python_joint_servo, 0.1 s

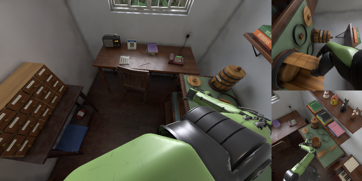R joints -29 58 87 -86 57, 171 -661 975, -69 -42 -60, 51 -86 1, 33, tips 15 13 125, 15 80 125, 6 44 74, -10 40 66. Torso joints 889. Base. Camera 114 -29 1631, 50 -22 -84, -41 -91 0
arm.servo_j([-0.509, 1.014, 1.521, -1.500, 1.002])
arm.gripper.move(0.033)
arm.move_thumb(0.015, 0.013, 0.125)
arm.move_index(0.015, 0.080, 0.125)
arm.move_middle(0.006, 0.044, 0.074)
arm.move_ring(-0.010, 0.040, 0.066)
torso.move(0.889)
base.move(0.000, 0.000, 0.000)

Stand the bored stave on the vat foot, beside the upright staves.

arm.servo_j([-0.490, 1.011, 1.536, -1.528, 0.988])
arm.move_thumb(0.015, 0.014, 0.125)
arm.move_ring(-0.010, 0.041, 0.065)
